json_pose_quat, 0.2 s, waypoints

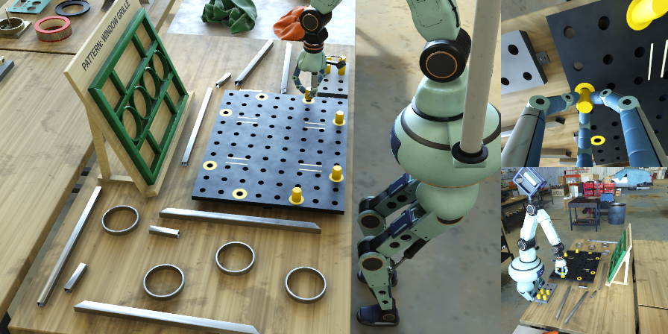R 332 -100 77, 1 1 -100, 68 73 1, 18, tips 0 -16 144, 14 9 144, -15 9 144. Base. Camera 292 1416 1098, 11 -74 -67, -99 -14 -1
{"arm": {"position": [0.332, -0.100, 0.077], "rotation": [0.002, 0.366, 0.930, 0.007], "gripper": 0.018, "thumb": [0.000, -0.016, 0.144], "index": [0.014, 0.009, 0.144], "middle": [-0.015, 0.009, 0.144]}, "base": [0.000, 0.000, 0.000]}

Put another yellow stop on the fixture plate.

{"arm": {"position": [0.332, -0.100, 0.072], "gripper": 0.019, "thumb": [0.000, 0.010, 0.127], "index": [-0.018, -0.010, 0.115], "middle": [0.018, -0.011, 0.116]}}
